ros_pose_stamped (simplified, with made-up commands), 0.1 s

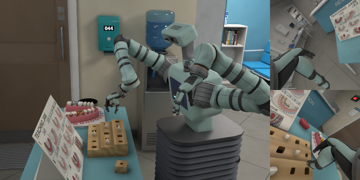R 451 -89 141, 0 -1 -100, 76 -65 1, 18, tips 12 18 104, 13 60 105, 6 37 62. L 318 449 360, 0 -1 -100, -86 -50 0, 81, tips 13 10 103, 18 -89 104, 3 -90 105. Base. Camera 770 1309 736, -29 -90 -32, -96 29 3
right_pose: {position: {x: 0.4511, y: -0.0893, z: 0.1414}, orientation: {x: 0.908, y: 0.420, z: -0.002, w: 0.007}}
right_gripper: {position: 0.0178}
right_thumb: {thumb_x: 0.0121, thumb_y: 0.0180, thumb_z: 0.1042}
right_index: {index_x: 0.0126, index_y: 0.0602, index_z: 0.1050}
right_middle: {middle_x: 0.0056, middle_y: 0.0367, middle_z: 0.0622}
left_pose: {position: {x: 0.3181, y: 0.4492, z: 0.3599}, orientation: {x: 0.867, y: -0.498, z: 0.002, w: 0.002}}
left_gripper: {position: 0.0806}
left_thumb: {thumb_x: 0.0127, thumb_y: 0.0103, thumb_z: 0.1033}
left_index: {index_x: 0.0178, index_y: -0.0891, index_z: 0.1043}
left_middle: {middle_x: 0.0034, middle_y: -0.0896, middle_z: 0.1052}
base: {forward: 0.0000, left: 0.0000, turn_left: 0.000}

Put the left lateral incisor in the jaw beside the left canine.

right_pose: {position: {x: 0.4422, y: -0.0389, z: 0.1330}, orientation: {x: 0.835, y: 0.550, z: 0.000, w: 0.000}}
right_gripper: {position: 0.0183}
right_thumb: {thumb_x: 0.0122, thumb_y: 0.0179, thumb_z: 0.1042}
right_index: {index_x: 0.0126, index_y: 0.0601, index_z: 0.1050}
right_middle: {middle_x: 0.0056, middle_y: 0.0368, middle_z: 0.0624}
left_pose: {position: {x: 0.3178, y: 0.4489, z: 0.3600}, orientation: {x: 0.867, y: -0.499, z: 0.003, w: 0.002}}
